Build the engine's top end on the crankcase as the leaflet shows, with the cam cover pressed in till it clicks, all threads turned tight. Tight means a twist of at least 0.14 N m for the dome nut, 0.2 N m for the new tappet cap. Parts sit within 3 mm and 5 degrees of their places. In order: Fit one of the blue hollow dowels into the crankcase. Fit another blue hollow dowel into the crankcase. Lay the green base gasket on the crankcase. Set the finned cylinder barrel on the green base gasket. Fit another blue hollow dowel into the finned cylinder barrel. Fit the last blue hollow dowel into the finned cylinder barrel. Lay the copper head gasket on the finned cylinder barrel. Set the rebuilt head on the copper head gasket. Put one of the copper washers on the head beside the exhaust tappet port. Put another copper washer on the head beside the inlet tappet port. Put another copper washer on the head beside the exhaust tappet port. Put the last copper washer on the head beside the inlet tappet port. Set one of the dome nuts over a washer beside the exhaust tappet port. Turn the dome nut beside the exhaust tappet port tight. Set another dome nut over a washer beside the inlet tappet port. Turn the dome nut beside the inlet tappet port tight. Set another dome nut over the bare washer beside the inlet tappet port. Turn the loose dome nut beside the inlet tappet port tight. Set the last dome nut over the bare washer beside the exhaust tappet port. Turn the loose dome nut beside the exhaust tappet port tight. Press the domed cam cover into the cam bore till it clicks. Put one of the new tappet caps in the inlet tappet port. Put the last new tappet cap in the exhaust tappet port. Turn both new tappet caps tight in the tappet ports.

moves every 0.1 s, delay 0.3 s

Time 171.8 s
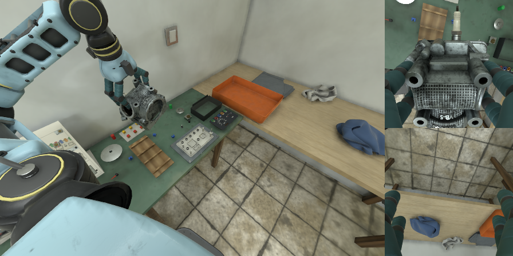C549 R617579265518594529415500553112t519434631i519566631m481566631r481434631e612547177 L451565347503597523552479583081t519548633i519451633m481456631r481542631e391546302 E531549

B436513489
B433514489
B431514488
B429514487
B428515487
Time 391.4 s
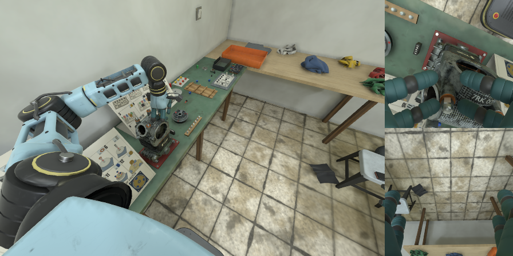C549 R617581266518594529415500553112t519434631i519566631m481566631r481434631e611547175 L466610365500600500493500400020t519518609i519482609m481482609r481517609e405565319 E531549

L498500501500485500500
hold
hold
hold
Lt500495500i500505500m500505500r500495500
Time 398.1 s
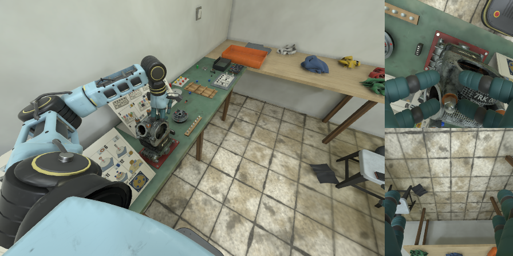C549 R617581266518594529415500553112t519434631i519566631m481566631r481434631e611548175 L466610366500600500482500402017t519517610i519483609m481483609r481517609e405565319 E531549

Lt500494500i500505500m500505500r500501500
Li500505500m500500499
Lt500496500i500505500
Lt500498498i500503498m500504498r500496498
L499500498500502500500t500493493i500510491m500513491r500487491
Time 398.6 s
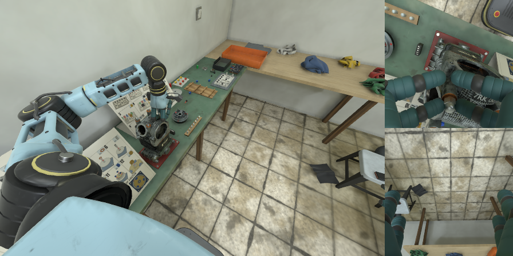C549 R617581266518594529415500553112t519434631i519566631m481566631r481434631e611548175 L466610366500600500482500402002t519508610i519490609m481488610r481515609e405565319 E531549

L499500497500507500500t500496495i500507493m500510494r500491494
L499500496500512500500t500499499i500501498m500504498r500497498
L499500495500516500500t500501501i500499500m500503499r500498499
L499499495500518500500
L499500495500519500500t500501500
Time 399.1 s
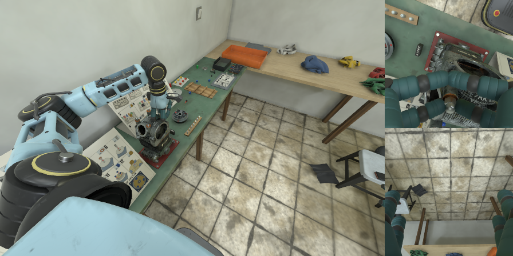C549 R617581266518594529415500553112t519434631i519566631m481566631r481434631e611548175 L466610365500600500479500402000t519505608i519494608m481489609r481514609e405565319 E531549

L498500495500519500500m500504498
L498500495500520500500t500500499
L498500495500518500500t500493494i500511492m500513490r500488491
L498500495500516500500t500487488i500519482m500522479r500480481
L499500496500512500500t500486487i500520479m500524475r500477477
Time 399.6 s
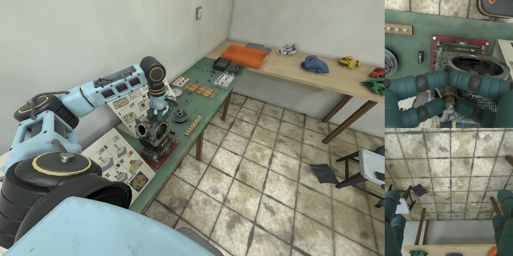C549 R617581266518594529415500553112t519434631i519566631m481566631r481434631e611548175 L465610364500600500451500413000t519507608i519492608m481488610r481514609e404564318 E531549

Lt500490491i500515485m500521480r500481483
Lt500494494i500510489m500518485r500485487
Lt500497497i500506494m500514490r500489492
Lt500500499i500501497m500509494r500493495
Lt500504502i500497501m500505498r500498499
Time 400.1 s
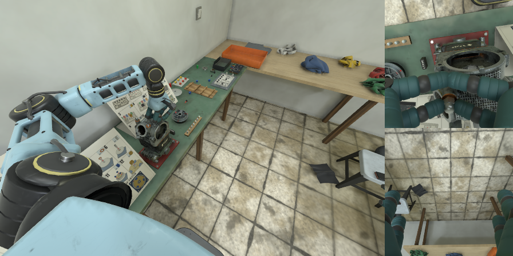C549 R617581266518594529415500553112t519434631i519566631m481566631r481434631e611548175 L465610363500600501435500424000t519504606i519495607m481489609r481512608e403563317 E531549

Lt500505502i500496501m500504498r500499499
Lt500508502i500492502m500500499r500501500
Lt500511502i500489502m500496499r500503500
Lt500510501i500490502m500495499r500503500
L500500498500500500500m500495499r500503500
Lt500502500i500498500
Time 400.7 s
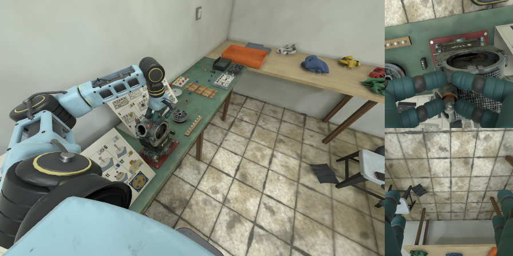C549 R617581266518594529415500553112t519434631i519566631m481566631r481434631e611548175 L465610363500600500435500424006t519511608i519489608m481488610r481514609e403563318 E531549

L500499500500494500500m500499500
L501499502500482500500t500499500
L502499503500470500500t500499500
L502500504500461500500t500499500i500501500
L501500505500456500500t500499500
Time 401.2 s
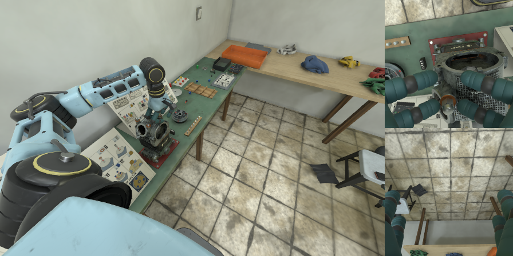C549 R617581266518594529415500553112t519434631i519566631m481566631r481434631e611547175 L465610363500600500441500419021t519519609i519481609m481483609r481517609e404564318 E531549

L501499506501453500500t500499500e504501503
L500499506501453500500i500501500
L499499506501453500500
L498500506500456499500
L498499505500460499500
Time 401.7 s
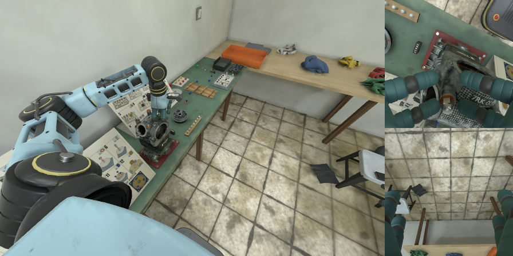C549 R617581266518594529415500553112t519434631i519566631m481566631r481434631e611548175 L466610365500600500496500400019t519518609i519482609m481483609r481517609e405565319 E531549

L497500503500470500500
L498499501501483500500
hold
hold
L500500499500500500500
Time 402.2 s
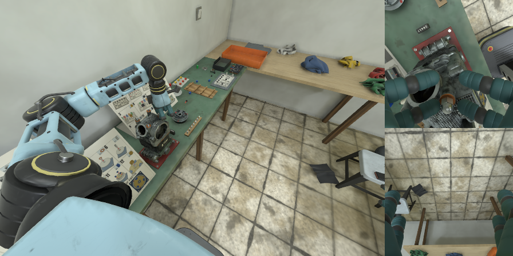C549 R617581266518594529415500553112t519434631i519566631m481566631r481434631e611548175 L465610368500600500555500416018t519517609i519483609m481483609r481517609e406566320 E531549

hold
hold
L499499499t500495500i500505500m500505500r500495500
hold
Lt500495500
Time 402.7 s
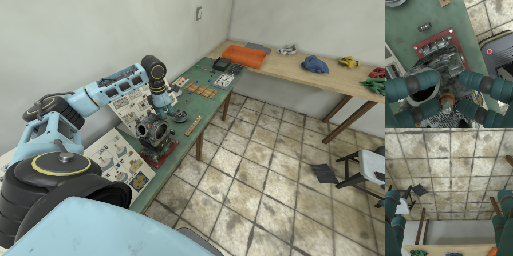C549 R617581266518594529415500553112t519434631i519566631m481566631r481434631e611548175 L465610368500600500556500417018t519517609i519483609m481483609r481517609e406566320 E531549

Lt500495500i500505500m500499500r500495500
Lt500495500i500505500r500495500
Lt500495500r500500501
Lt500495500i500505500r500501500
Lt500496500i500505500
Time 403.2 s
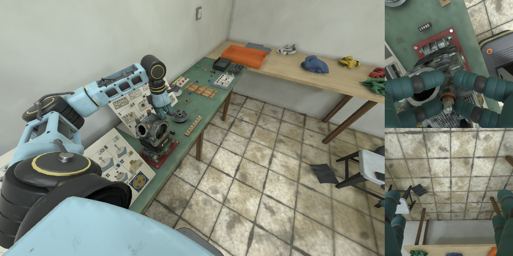C549 R617581266518594529415500553112t519434631i519566631m481566631r481434631e611548175 L465610368500600500556500417006t519511609i519489609m481485609r481512609e406566320 E531549

Lt500499499i500502499m500504498r500496498
Lt500498497i500504496m500507496r500493496
L500499499500503500500t500500498i500501498m500503498r500496498
L500499498500507500500t500499500i500502499m500503499r500496499
L501499498500513500500t500499500
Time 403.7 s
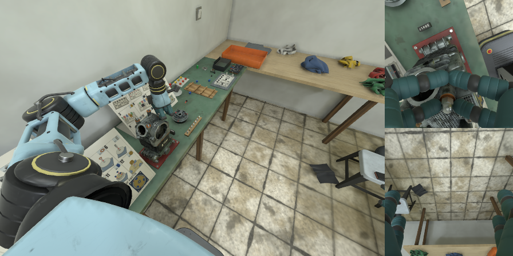C549 R617581266518594529415500553112t519434631i519566631m481566631r481434631e611548175 L465610368500600500556500417000t519506609i519493609m481485609r481512609e406566320 E531549

L501499497500517500500
L501500497500519500500r500496498
L500500497500520500500
L500500497500519500500
L500500497500517500500
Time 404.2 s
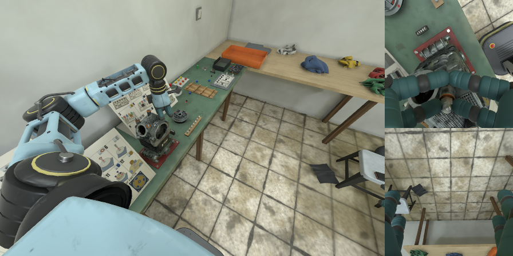C549 R617581266518594529415500553112t519434631i519566631m481566631r481434631e611548175 L466610368500600500541500409000t519506609i519493609m481485609r481511610e406566320 E531549

L500500498500513500500
hold
hold
hold
Li500501499
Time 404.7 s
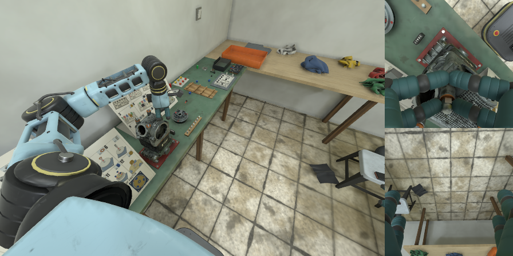C549 R617581266518594529415500553112t519434631i519566631m481566631r481434631e611548176 L466610367500600500517500401000t519506609i519493609m481485610r481511610e406566320 E531549

Lt500502500i500498499m500502498r500499498
Lt500507500i500493500m500499499r500503499
Lt500511500i500490500m500497499r500506499
Li500491501m500497500r500506500
Lr500506499
Li500497500r500503500
Lt500501500r500501500
L500499499
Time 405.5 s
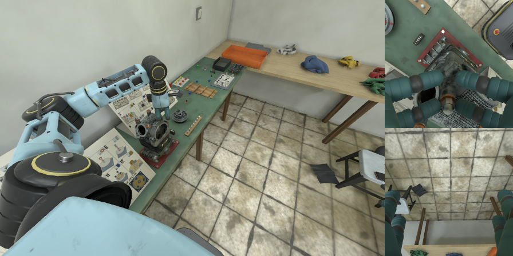C549 R617581266518594529415500553112t519434631i519566631m481566631r481434631e611548175 L466610367500600500516500401016t519516609i519484609m481483609r481517609e406566320 E531549

L500496499
L500492499
L500484499
L500477498
L500476498
L500479499
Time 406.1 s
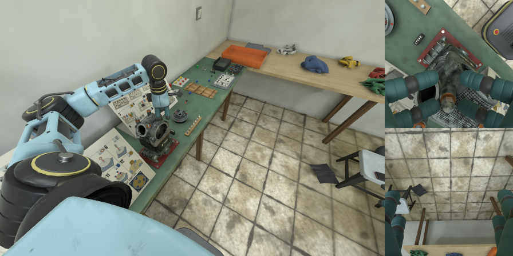C549 R617581266518594529415500553112t519434631i519566631m481566631r481434631e611548175 L466609367500600500516500401019t519518609i519482609m481482609r481518609e406566320 E531549

L499487499
hold
hold
hold
L494498500
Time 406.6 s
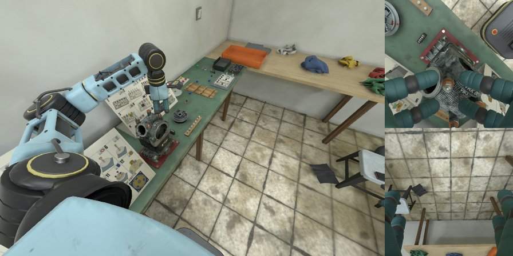C549 R617581266518594529415500553112t519434631i519566631m481566631r481434631e611548175 L466600366500600500516500401019t519518609i519482609m481482609r481518609e407564321 E531549

L486497500
L474496502
L462496503
L448497505499499499500
L437500506
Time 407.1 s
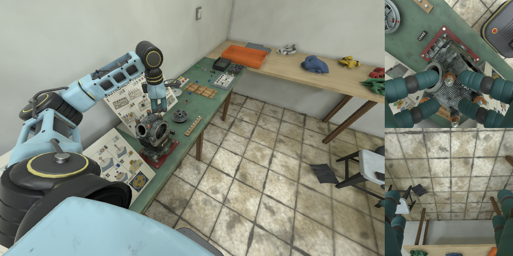C549 R617581266518594529415500553112t519434631i519566631m481566631r481434631e610548175 L463599367500600500516500401019t519518609i519482609m481482609r481518609e406563320 E531549

L431506506499498499500
L429514505500498500500e478462469
L431524503500498500500
L435533501500498500500
L440543497501498500500
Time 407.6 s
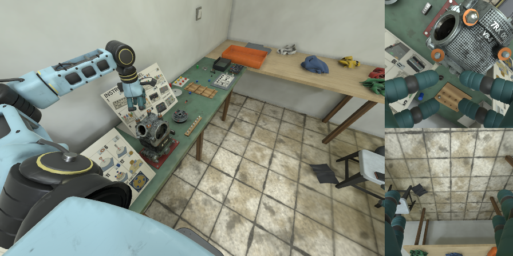C549 R617581266518594529415500553112t519434631i519566631m481566631r481434631e611548175 L439600370501600499518498402019t519518609i519482609m481482609r481518609e394551310 E531549

L444549492
L447554488502499501500
L451556485
L454559486
L458561489501501501500
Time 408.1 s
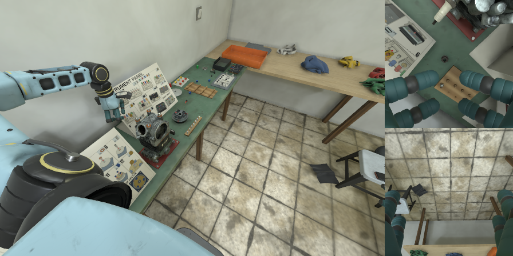C549 R617581266518594529415500553112t519434631i519566631m481566631r481434631e611547175 L411618369502600499520499402019t519518609i519482609m481482609r481518609e389540300 E531549

L462562495
L466560500501502501500
L472554505501502501500
L478545507501502502500
L485533506500502502500
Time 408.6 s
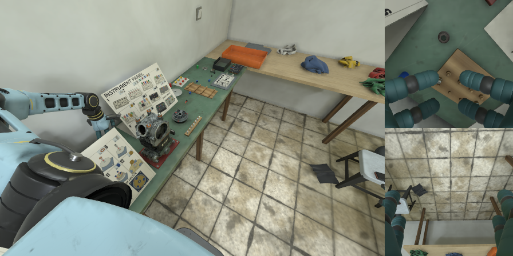C549 R617581266518594529415500553112t519434631i519566631m481566631r481434631e611547176 L390647366502600500519499402019t519518609i519482609m481482609r481518609e391548304 E531549

L491523505
L497512503
hold
hold
L501500499
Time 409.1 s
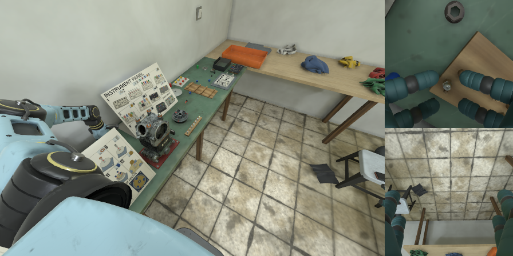C549 R617581266518594529415500553112t519434631i519566631m481566631r481434631e611547175 L383662369500600499517499401019t519518609i519482609m481482609r481518609e395560309 E531549

hold
L501501499
L501505499501499500500
L502511499501498500500
L502516499501497500500
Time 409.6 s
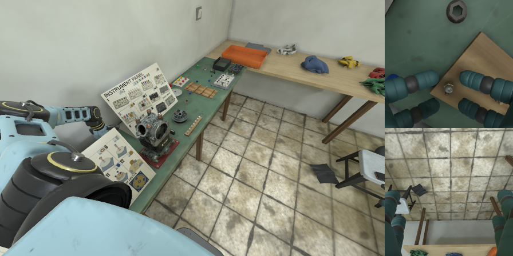C549 R617581266518594529415500553112t519434631i519566631m481566631r481434631e611547175 L383662369500600500517500401019t519518609i519482609m481482609r481518609e395561310 E531549

L501519499
L501516499
L500511499500500500500
L500505499
hold
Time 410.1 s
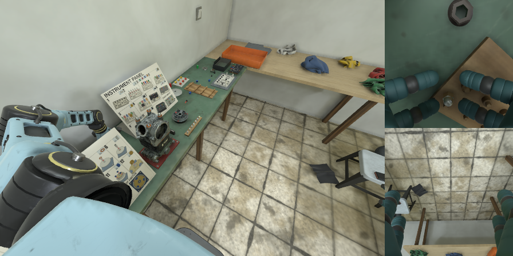C549 R617581266518594529415500553112t519434631i519566631m481566631r481434631e611547175 L383669369500600501520501402019t519518609i519482609m481482609r481518609e397564311 E531549

hold
hold
Lt500496500i500505500m500505500r500496500
hold
Lt500496500
Lt500496501i500505500m500504501r500496501
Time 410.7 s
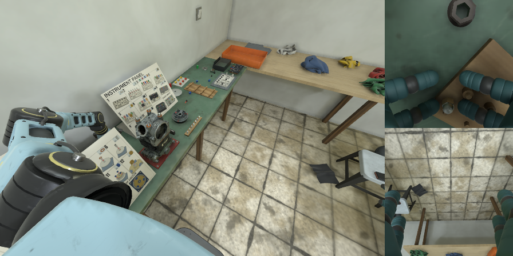C549 R617581266518594529415500553112t519434631i519566631m481566631r481434631e611547176 L383670369500600501520501402019t519518609i519482609m481482609r481518609e398567311 E531549

Lt500496501i500505500m500504501r500496501
Lt500496501i500505500m500499501r500501501
Lt500495500i500505500
Lt500495500i500505500
Lt500495500i500504500
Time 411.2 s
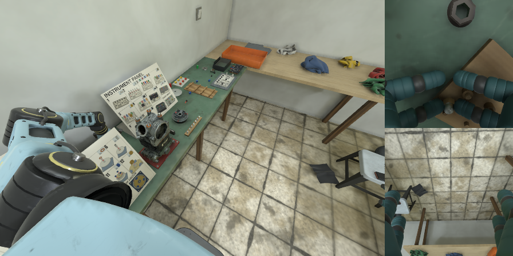C549 R617581266518594529415500553112t519434631i519566631m481566631r481434631e611547176 L383670369500600501520501402005t519511609i519490609m481487609r481513609e398567312 E531549

Lt500500499i500501499m500502500r500498500
L500500499t500499498i500503497m500504498r500496498
L500499499
L500496499t500498498i500504497m500505498r500495498
L501490499500498500500t500498499i500503498
L502482498500496500500
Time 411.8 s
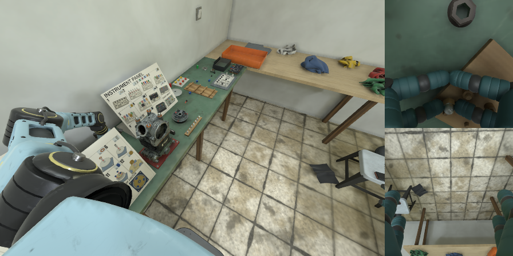C549 R617581266518594529415500553112t519434631i519566631m481566631r481434631e611547176 L383670369500600501520501402000t519507609i519494609m481487608r481513608e398567311 E531549

L506473497500491499500
L510465497500486499500
L515456497500479499500t500499500i500501499m500503499r500497499
L520450496500473499500
L525445497500467499500
